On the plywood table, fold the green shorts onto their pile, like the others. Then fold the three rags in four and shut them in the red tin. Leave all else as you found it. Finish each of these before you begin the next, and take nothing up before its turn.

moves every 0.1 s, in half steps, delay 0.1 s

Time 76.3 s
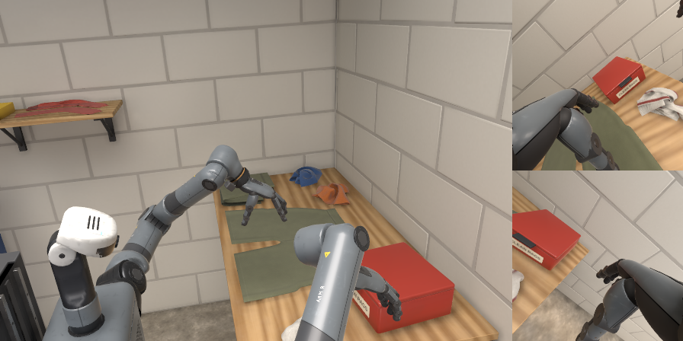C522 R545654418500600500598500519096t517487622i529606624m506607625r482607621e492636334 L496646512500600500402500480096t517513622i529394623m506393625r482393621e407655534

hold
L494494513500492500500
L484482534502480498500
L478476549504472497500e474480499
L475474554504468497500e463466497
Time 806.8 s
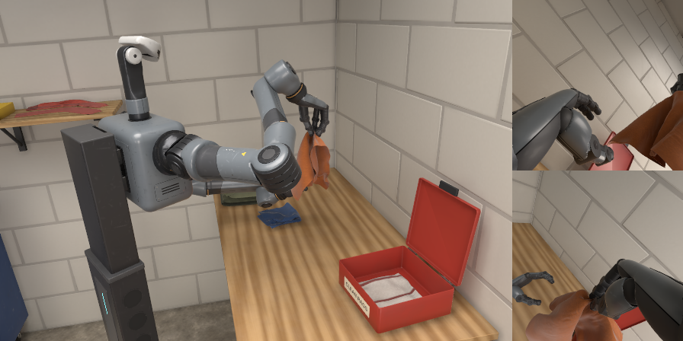C522 R539592551505600502590495542000t515539624i524552625m506552625r487547621e505584456 L541649581553478418429542443061t517492624i527415625m506414625r484414621e415650604

L521494461t500496500i500504500m500505500r500505500e524486497
L521494463t500496500i500502500m500501500e523486493
L519494463t501486498i499507499m500504499e525484493
L519494461t500499500i500501500m500501500e525482493
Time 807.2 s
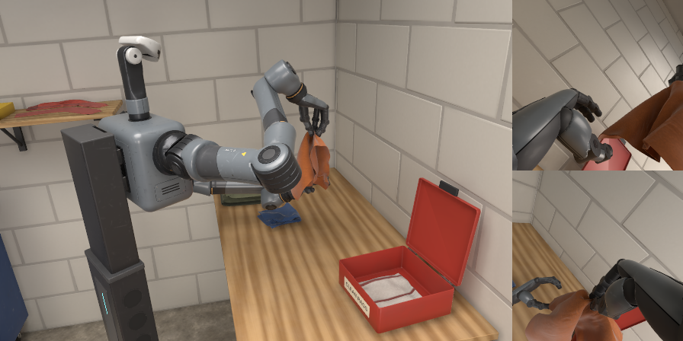C522 R539592551505600503590495542000t515539624i524552625m506552625r487547621e505584456 L546648572553479418429542443051t517487624i527420625m506419625r484420621e421647602

L520494465i500499500e525482491
L511496478e515490494
L503498494
hold
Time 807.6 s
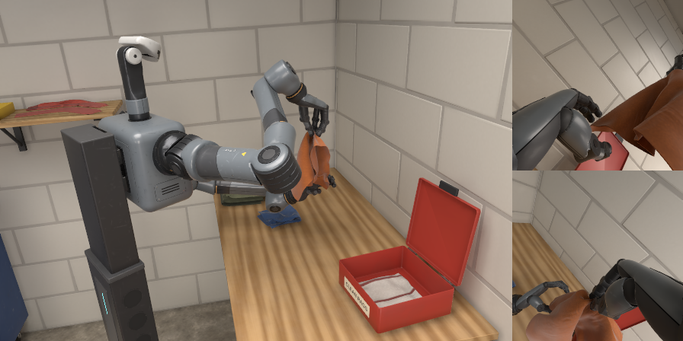C522 R539592551505600503590495542000t515539624i524552625m506552625r487547621e505584456 L549647566553479418429542443049t517486624i527420624m506420625r484420621e424645601

hold
hold
hold
hold
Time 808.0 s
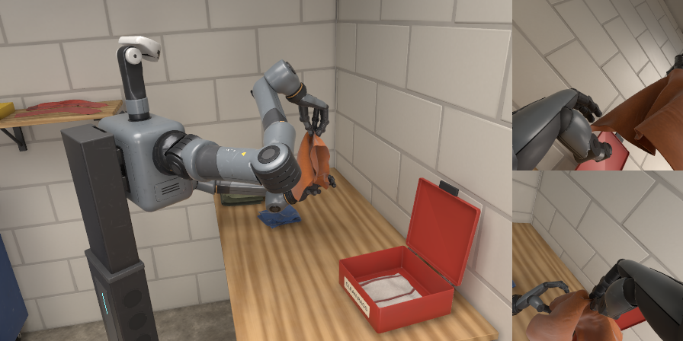C522 R539592551505600503590495542000t515539624i524552625m506552625r487547621e505584456 L549647567553479418429542443049t517486624i527420624m506420625r484420621e424645601

L500500498
hold
hold
Lt500496500i500504500m500505500r500504500
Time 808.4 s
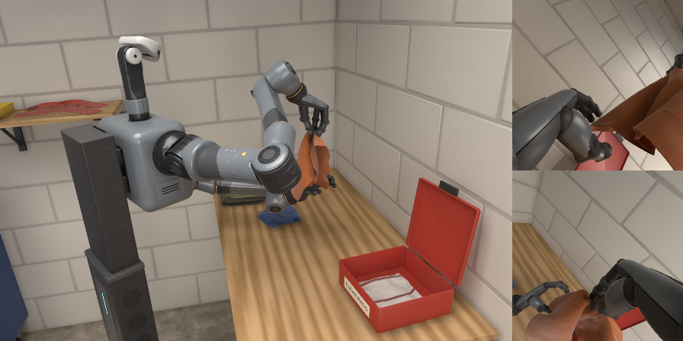C522 R539592551505600503590495542000t515539624i524552625m506552625r487547621e505584456 L549647566553479418429542443049t517486624i527420624m506420625r484420621e424645601

Lt500495500i500505500r500505500
Lm500505500r500505500
Lt500496500i500505500m500505500r500505500
Lt500496500i500504500m500505500r500505500
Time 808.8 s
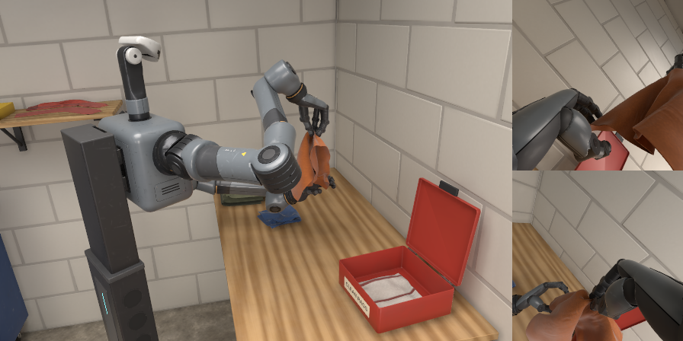C522 R539592551505600503590495542000t515539624i524552625m506552625r487547621e505584456 L549647566553479418429542443040t517482624i526425624m506425625r485425621e424645601

Lt500496500i500504500m500505500r500505500
Lt500496500i500504500m500505500r500505500
Lt500495500i500504500m500505500r500505500
Lt500495500i500504500m500505500r500505500
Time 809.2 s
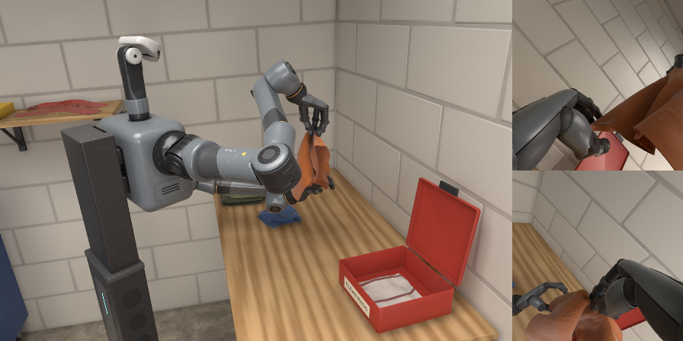C522 R539592551505600503590495542000t515539624i524552625m506552625r487547621e505584456 L549647566553479418429542443030t517477624i526430624m506432625r485431621e424645601

Lt500495500i500504500m500505500r500505500
Lt500495500i500504500m500505500r500505500
Lt500495500i500504500m500505500r500505500
Lt500495500i500504500m500505500r500505500
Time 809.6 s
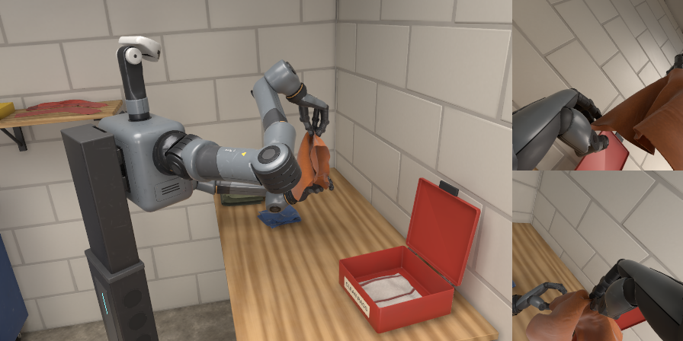C522 R539592551505600503590495542000t515539624i524552625m506552625r487547621e505584456 L549647566553479418429542443019t517472624i525435625m506438625r486437621e424645601

Lt500495500i500504500m500505500r500505500
Lt500495500i500504500m500505500r500505500
Lt500495500i500505500m500506500r500505500
Lt500495500i500505500m500506500r500505500
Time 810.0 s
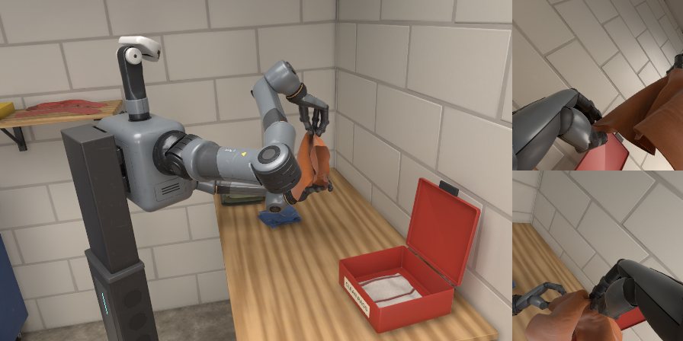C522 R539592551505600503590495542000t515539624i524552625m506552625r487547621e505584456 L549647566553479418429542443007t517466624i525440625m506444625r487443621e424645601

Lt500494500i500505500m500506500r500505500
Lt500494500i500505500m500506500r500505500
Lt500493499i499505500r500505500
Lt500493499i499507499r500504500
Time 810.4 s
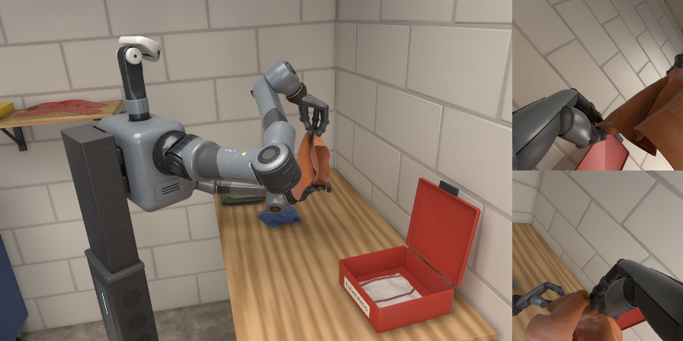C522 R539592551505600503590495542000t515539624i524552625m506552625r487547621e505584456 L549647566553479418429542443000t517463625i524444625m506449626r487449621e424645601

Lt500496499i499508499
Lt501490497i500505498m500505497
Lt503474490i499513494m500509495
Lt506460481i498520490m500513493
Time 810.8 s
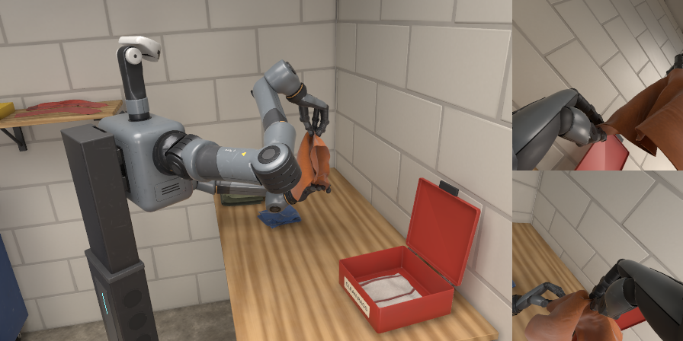C522 R539592551505600503590495542000t515539624i524552625m506552625r487547621e505584456 L549647566553479418429542443000t516463625i524447625m506450626r487452621e424645601

Lt507454475i498525487m500515491
Lt507455475
hold
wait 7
R500500500 L498496502502498500500
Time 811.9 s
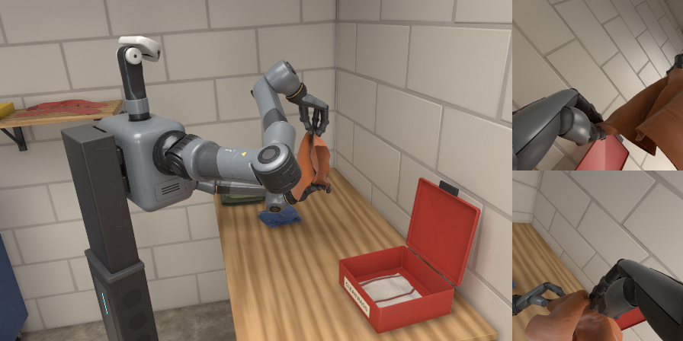C522 R539592551505600503590495542000t515539624i524552625m506552625r487547621e505584456 L549647566553479418429542443000t516461625i524445626m506450626r487452621e424645601

R504504497 L494484517510492497500
R508508497500498498500 L488472532519484493500
R508510499 L483466541525480493500
R506510499502498498500 L483464541527480492500
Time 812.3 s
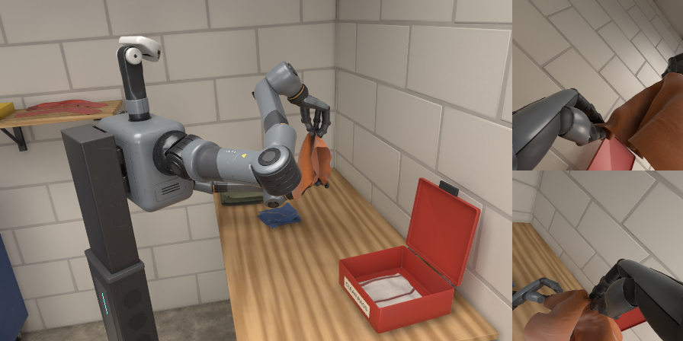C522 R540594550505600502590494543000t515539624i524552625m506552625r487547621e505586456 L547643572561487422437551442000t516461625i524445626m506450626r487452621e418648605

R506510499502498498500 L485464538525480491500
R508512497500498498500 L485466538525480491500e470516504
R509512495500498498500 L485466538525480491500e472516500
R509512495502498498500 L485464536525482493500e474512503
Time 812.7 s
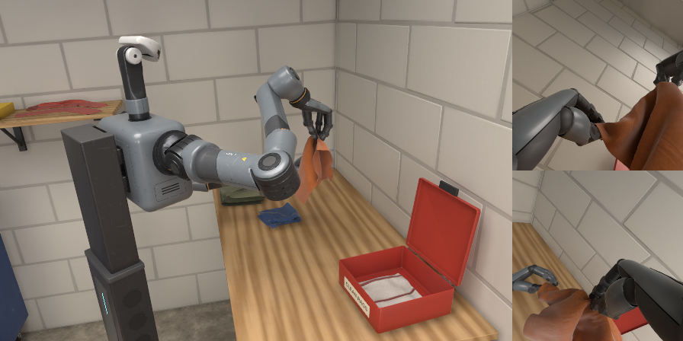C522 R542596550507600503589493545000t515539624i524552625m506552625r487547621e504589455 L545635581571497430449566445000t516461625i524445626m506450626r487452621e412651607

R510510499501496496500 L486460530526484495500e478506515
R508512501 L487456524526486497500e480500529
R508514499502498498500 L487454522526486499500e482492543
R508514499502498498500 L485454520526488499500
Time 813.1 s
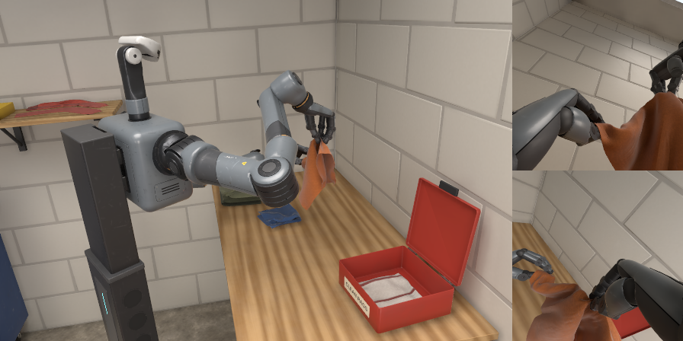C522 R544599550509600505588490546000t515539624i524552625m506552625r487547621e503593454 L542627587579508439457577454000t516461625i524445626m506450626r487452621e407651613

R510512499502498498500 L484454518528488498500
R508514499502496498500 L486454518528488498500
R508514499 L487454520526488499500
R508514499501498496500 L487454520526488499500
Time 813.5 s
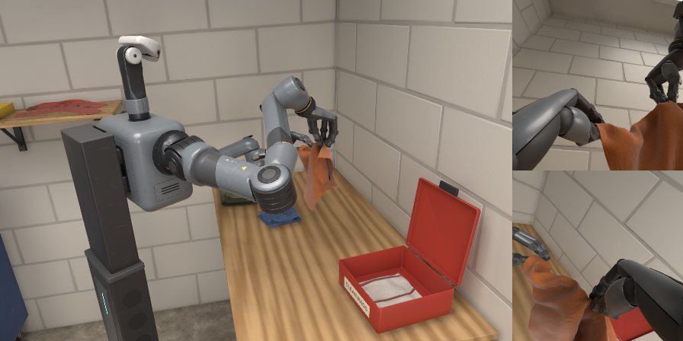C522 R546602549510599506587488548000t515539624i524552625m506552625r487547621e502596453 L539617592584518449461586467000t516461625i524445626m506451625r487452621e405645627

R510514499501498496500 L486454518526488499500
R508514499500496498500 L486454516526488501500
R508512499500496498500 L491456507525490503500
R506510499502498498500 L496460499521492505500e511398569
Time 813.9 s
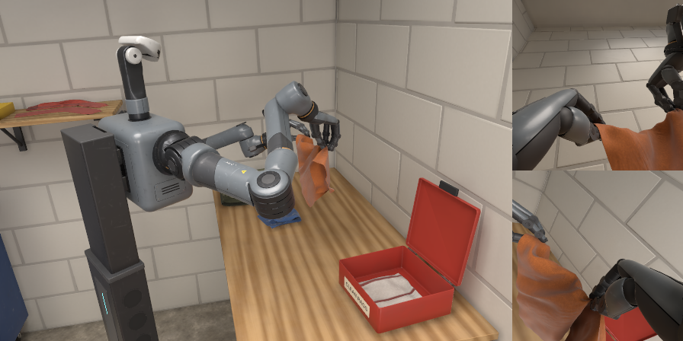C522 R548605549512599506585486550000t515539624i524552625m506552625r487547621e501598452 L537608596588527461464591481000t514461624i524446625m506451625r487452621e404631642

R504510501502498498500 L497462492521490507500e514386563
R504510501 L497464492521490507500e516392546
R504512499502498500500 L495464493519490508500e517392534
R504512499502496498500 L495462495519490508500e514390526
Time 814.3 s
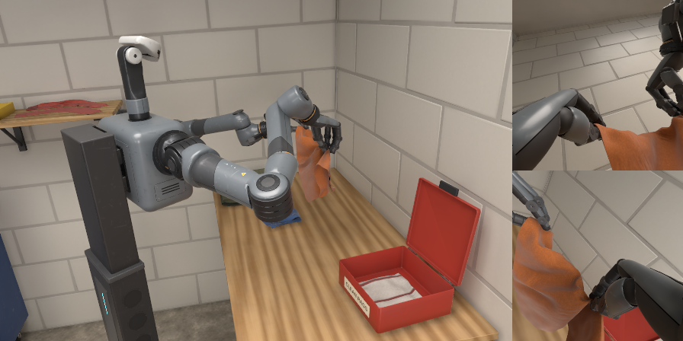C522 R549607549513599508584485551000t515539624i524552625m506552625r487547621e500601452 L536600595589536472460591491000t513460624i524449624m506451625r487452621e408608653

R502510502 L495462495519492509500e511388519
R502510502500498498500e498502500 L497468490519492509500e515362506
R502510502500498500500 L499476490517494506500e519348491
R502508500502498500500 L497480496513496504500e515356478
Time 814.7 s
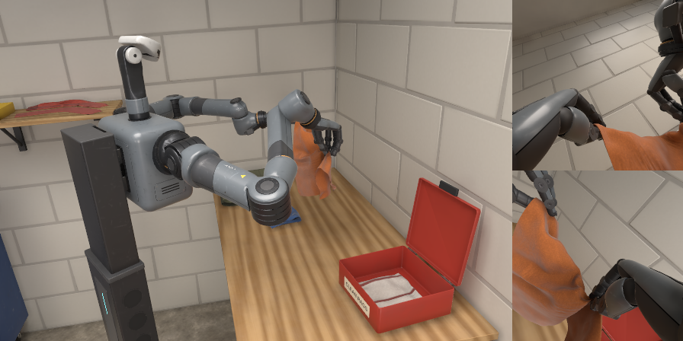C522 R550610550514599508583484553000t515539624i524552625m506552625r487547621e500602452 L536593594588543483456590501000t513460624i524449624m506451625r487452621e411580654

R502504500 L499486490509496505500e517356459
R502502500 L499488490509496505500e523342430
R502504500500498498500 L498484502508496503500e515354419
L499484508506496501500e505414447
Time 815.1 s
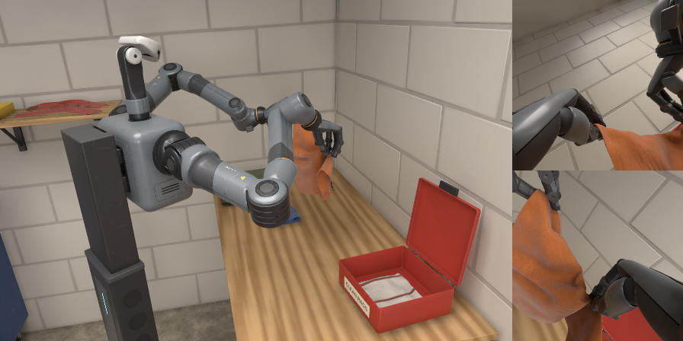C522 R550611550515599509583483554000t515539624i524552625m506552625r487547621e499603451 L535590594588546487454589505000t513460624i524449624m506451625r487452621e415549642

L499494506
hold
R499500504
hold
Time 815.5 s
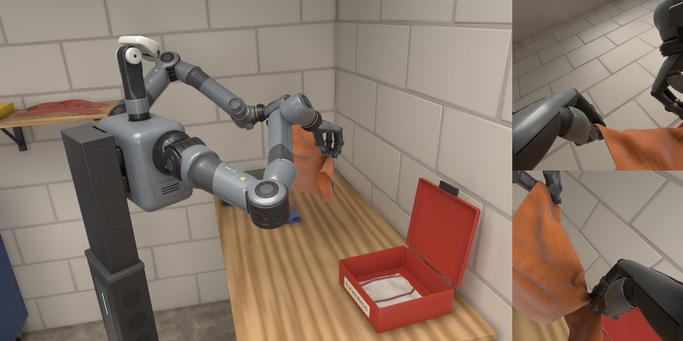C522 R550611550515598509582483554000t515539624i524552625m506552625r487547621e499603451 L535589595588546489454589505000t513460624i524449624m506451625r487452621e415546640

hold
R499500494 L501498492e506482483
Le509478477
hold
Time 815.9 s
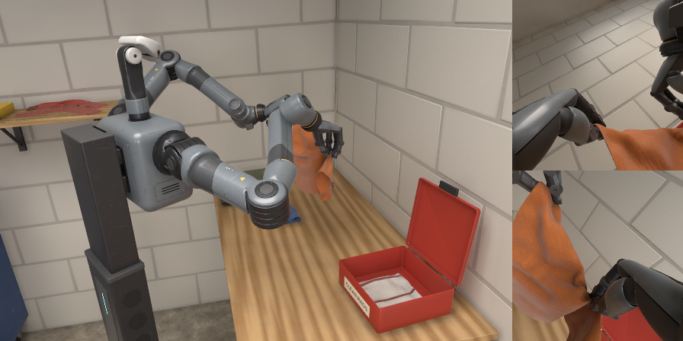C522 R550611549515598509582483554000t515539624i524552625m506552625r487547621e499604451 L536589594588546489454589506000t513460624i524449624m506451625r487452621e415543637

hold
hold
hold
hold
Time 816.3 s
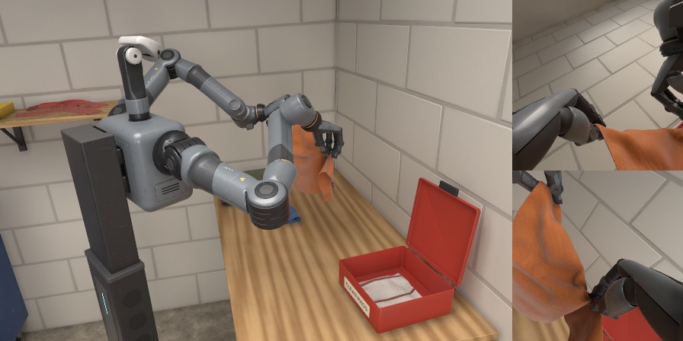C522 R550611550515598509582483554000t515539624i524552625m506552625r487547621e499604451 L536589594588546489454589506000t513460624i524449624m506451625r487452621e415543637

hold
hold
hold
hold
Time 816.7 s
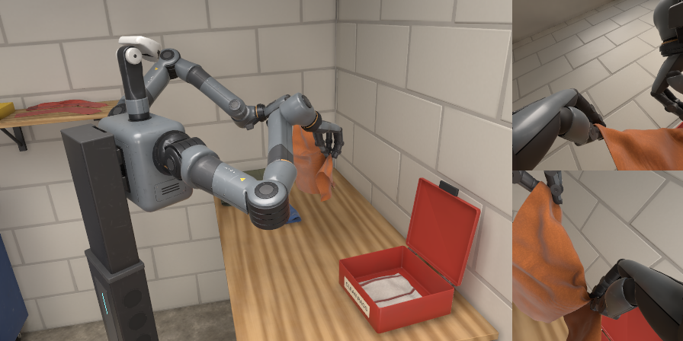C522 R550611549515598509582483554000t515539624i524552625m506552625r487547621e499604451 L536589594588546489454589506000t513460624i524449624m506451625r487452621e415543637

hold
hold
hold
Rt507539479i498476488m500488494r500501500
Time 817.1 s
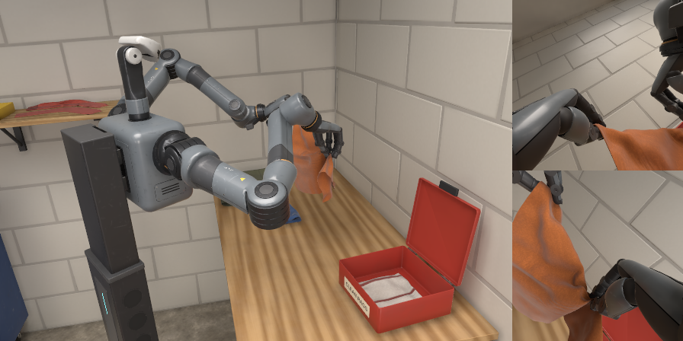C522 R550611549515598509582483554000t515539624i524552625m506552625r487547621e499604451 L536589594588546489454589506000t513460624i524449624m506451625r487452621e415543637

Rt504520491i499492496m500501498r499512502
Rt502489500i502519502m500516500r497531502
Rt502470500i503530500m500528500r497532501
Rt502464500i503535499m500526500r498521499
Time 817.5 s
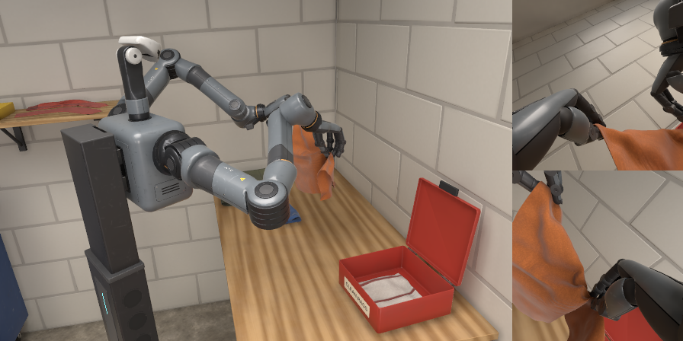C522 R550611549515598509582483554018t517532624i525566627m506566625r485573624e499604451 L536589594588546489454589506000t513460624i524449624m506451625r487452621e415543637

Rt500475500i502520498m500518500r499509498
Rt500491499i501507498m500509499r499506498
Rt500499500m500504500
Ri500499500
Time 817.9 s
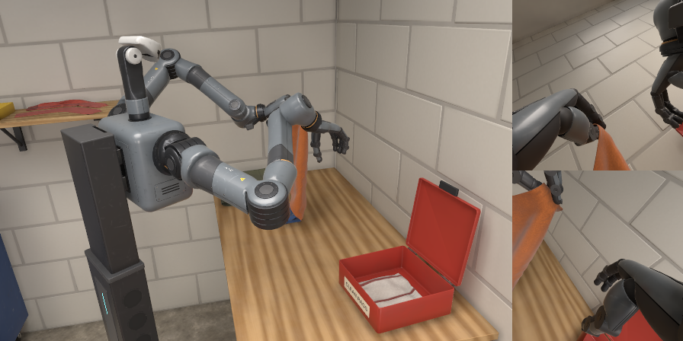C522 R550611549515598509582483554061t517508623i527585624m506585624r484584621e499604451 L536589594588546489454589506000t513460624i524449624m506451625r487452621e415543637

hold
hold
hold
R501498496
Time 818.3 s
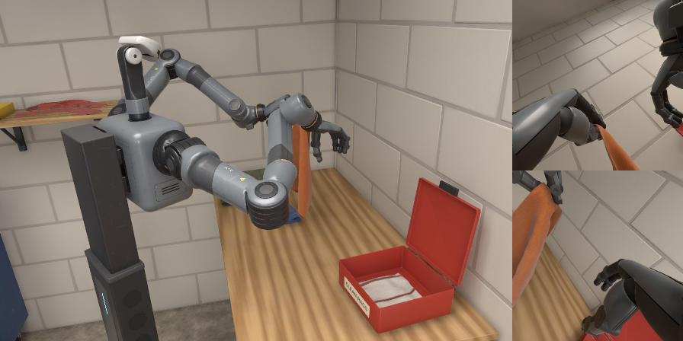C522 R550611549515598509582483554061t517508624i527585625m506585625r484585621e499604451 L536589594588546489454589506000t513460624i524449624m506451625r487452621e415543637

R509490479503498496500
R517484463507496493500
R520484455507496491500
R522490455507494489500
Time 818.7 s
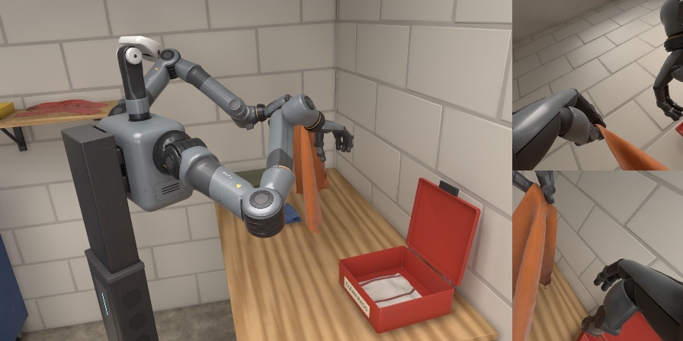C522 R553608543519597513580477555061t517508624i527585625m506585625r484585621e494610449 L536589594588546489454589506000t513460624i524449624m506451625r487452621e415543637

R524506452509490489500
R524522450511488488500
R525530448510486487500
R525530446510486487500
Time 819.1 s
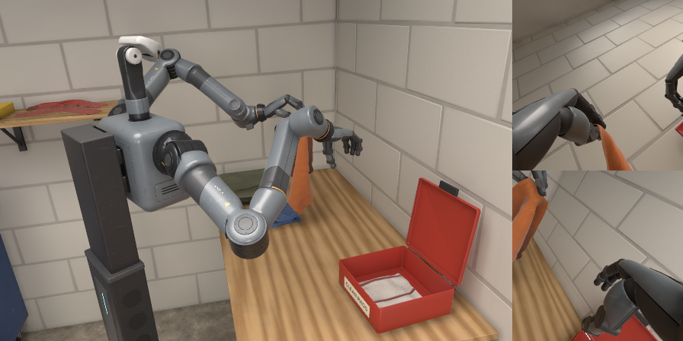C522 R559612533526594522572466560061t517508624i527585625m506585625r484585621e483622446 L536589594588546489454589506000t513460624i524449624m506451625r487452621e415543637

R527530446512486486500
R525530448512486486500
R525530448510486487500
R522526457509486489500 Le499506506
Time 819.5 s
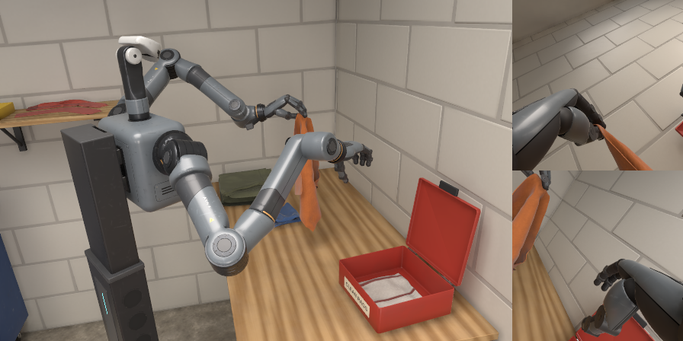C522 R564618522532588534561453564061t517508624i527585625m506585625r484585621e471631445 L536589594588546489454589506000t513460624i524449624m506451625r487452621e415543637

R513514476505492493500
hold
R500500500
hold
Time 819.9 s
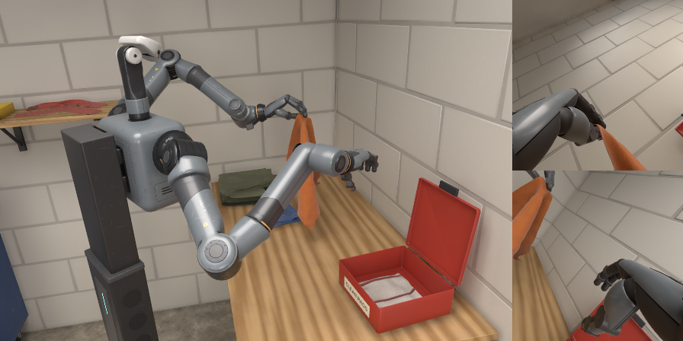C522 R566620518534587537558450565061t517508624i527585625m506585625r484585621e469632445 L536589594588546489454589506000t513460624i524449624m506451625r487452621e415544638

L498500500
hold
hold
hold
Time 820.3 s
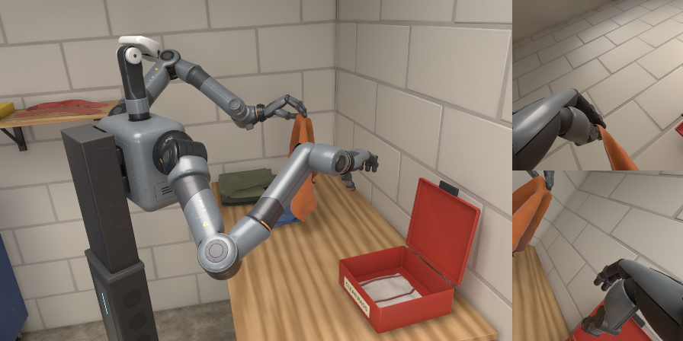C522 R566620518534587537558450565061t517508624i527585625m506585625r484585621e469632445 L535589594588546489454589506000t513460624i524449624m506451625r487452621e415544638

L500500500
hold
hold
L500498498
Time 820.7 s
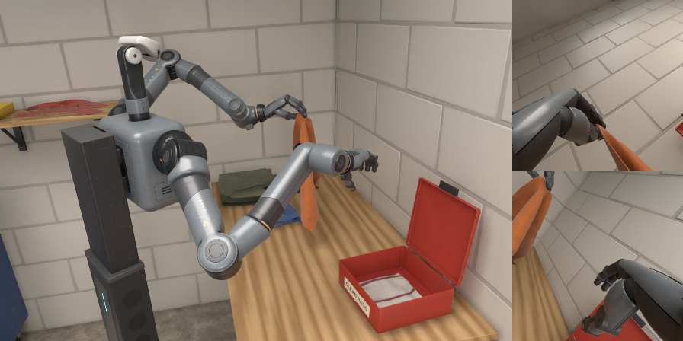C522 R566620518534587537558450565061t517508624i527585625m506585625r484585621e469632445 L535589594588546489454589506000t513460624i524449624m506451625r487452621e415544638

L504492497500502500500
L510478497500506500500e499486490
L515462494500510500500e496480484
Re497496494 L520446487500514502500e494476485
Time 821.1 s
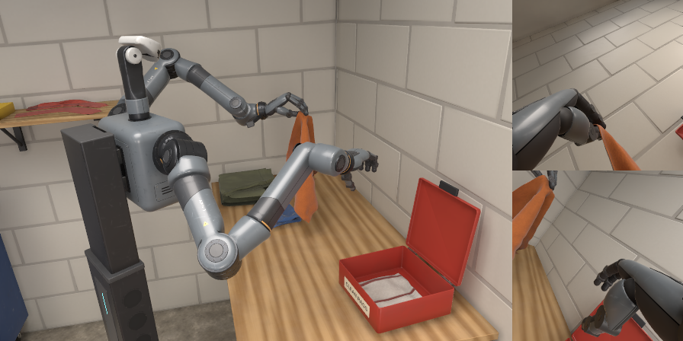C522 R566620519534587537558450565061t517508624i527585625m506585625r484585621e469632445 L538584593587546485454589508000t513460624i524449624m506451625r487452621e415541636

L522434483500520502500e492478485
L520426481502524500500e490480487
L514428482502526500500e491486493
L510436485500526502500e494494501
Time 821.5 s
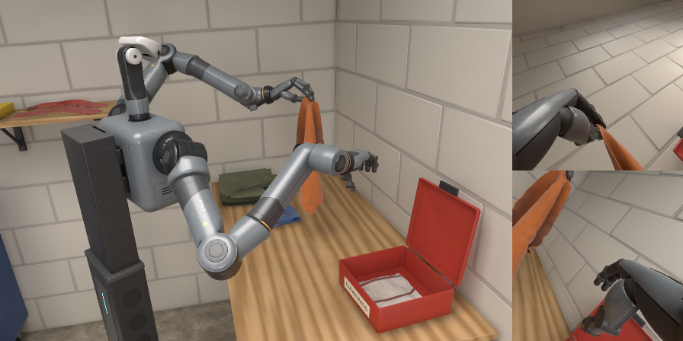C522 R566620518534587537558450565061t517508624i527585625m506585625r484585621e469632444 L542570588583548471455588516000t513459624i524450624m506451625r487452621e413537633

L506444485500524502500e497502504
L502452486500522500500e499510508
L500458486500522500500e502514512
L498464486498520500500e506514511
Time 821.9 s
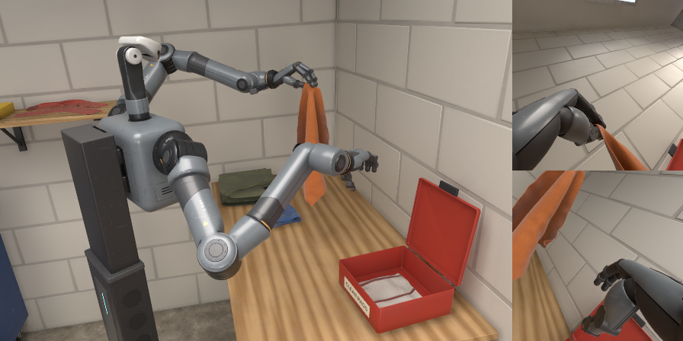C522 R566620518534587537558450565061t517508624i527585625m506585625r484585621e469632444 L542559584576549458457587524000t513459624i524450624m506450625r487452621e413538635

L498466486498520500500e507514509
L496470486500520500500e509512505
L494470485500522500500e510508499
L491470481500524500500e513500490
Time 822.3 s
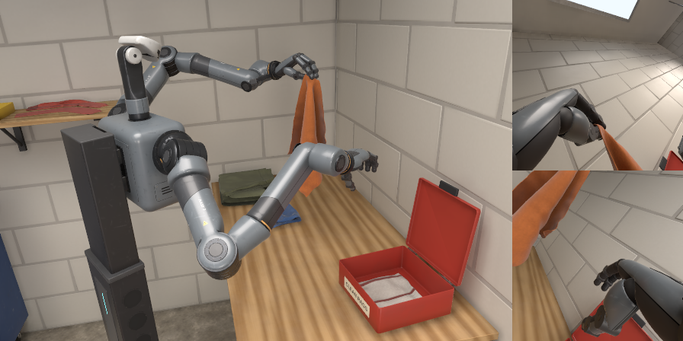C522 R566620518534587537558450565061t517508624i527585625m506585625r484585621e469632444 L541552581569549447461587530000t513459624i524451624m506450625r487452621e415541636

L489468477500530500500
L484470474500534502500
L482480472502538502500e531514490
L483494476502536502500e535536503
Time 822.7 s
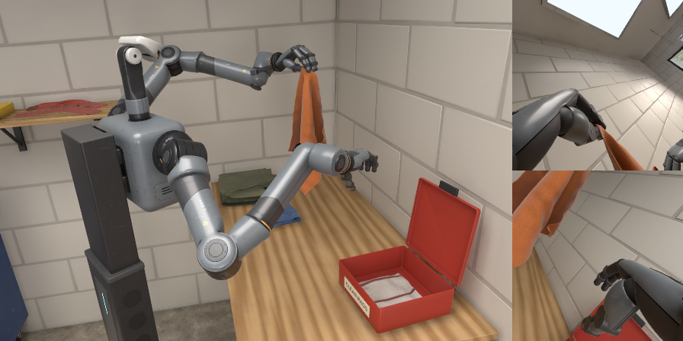C522 R566620518534587537558450565061t517508624i527585625m506585625r484585621e469632445 L537546575554551433469586540000t512459624i524451623m506450626r487452621e419541632

L486512486500530502500e534550512
L491520491500522502500e528556516
L496524499500514502500e523556521
L498526502500508500500e517552520
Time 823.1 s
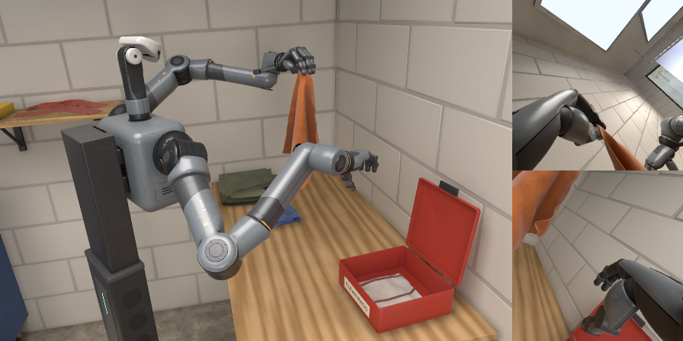C522 R566620519534587537558450565061t517508624i527585625m506585625r484585621e469632445 L535550573541553426474585546000t512459624i524452623m506450626r487452621e426552636

L501524504e510544517
R498500500 L501520504500502500500e508536511
L501514504e505524507
Le503514504
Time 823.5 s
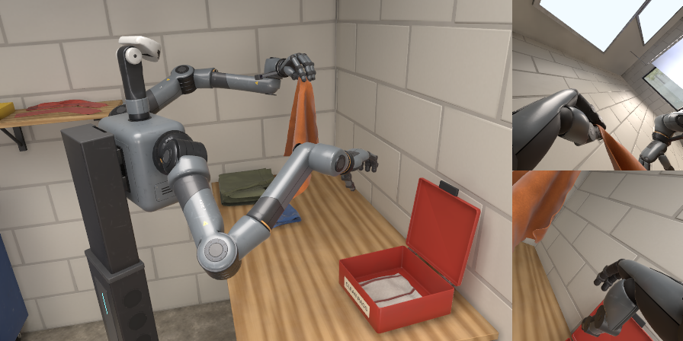C522 R566620519534587537558450565061t517508624i527585625m506585625r484585621e469632444 L535555574540553425475585547000t512459624i524452623m506450626r487452621e427560638

L500500500
hold
R500498498 L500500498
hold
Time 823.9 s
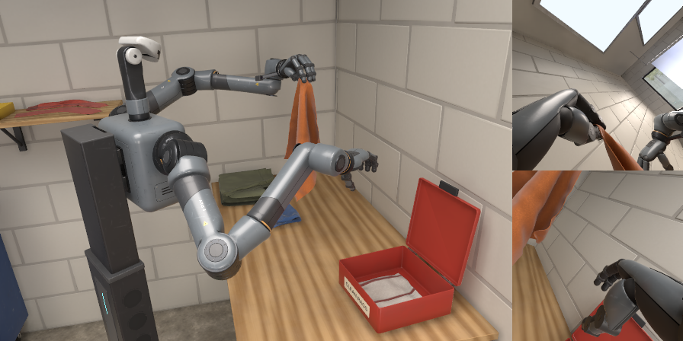C522 R566620518534587537558450565061t517508624i527585625m506585625r484585621e469632444 L536555574540553425475585547000t512459624i524452623m506450626r487452621e428560638

hold
hold
L499500504
hold
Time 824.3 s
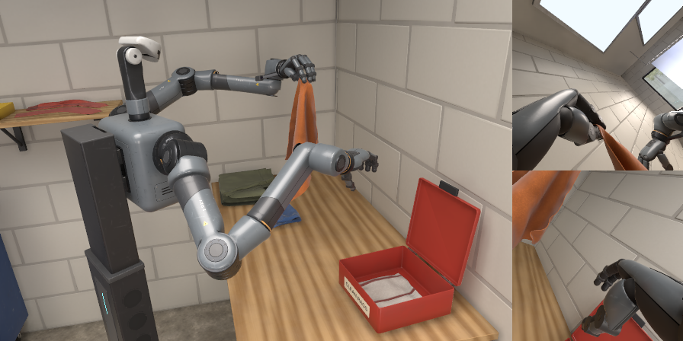C522 R566620518534587537558450565061t517508624i527585625m506585625r484585621e469632444 L536555574540553425475585547000t512459624i524452623m506450626r487452621e428560638

L499500504
hold
hold
hold
